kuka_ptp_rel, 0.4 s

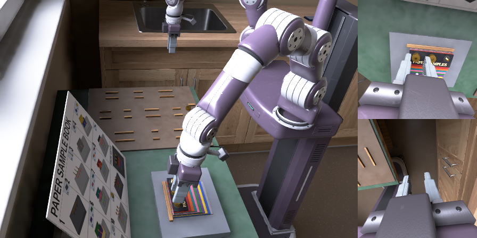R joints 39 15 21 103 0 40 -39, 344 -418 942, 0 1 -100, 0 -100 -1, 32. L joints 28 22 33 82 8 36 -39, 463 385 903, 14 -2 -99, -7 -100 0, 28. Torso joints 668. Base. Camera 623 941 1555, -20 -79 -59, -98 19 8

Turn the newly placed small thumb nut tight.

R: PTP_REL {A1 0.11, A2 -0.12, A3 0.02, A4 0.13, A5 0.06, A6 -0.06, A7 -0.15}
L: PTP_REL {A1 -1.43, A2 4.44, A3 -2.52, A4 -3.85, A5 -5.49, A6 6.77, A7 8.73}
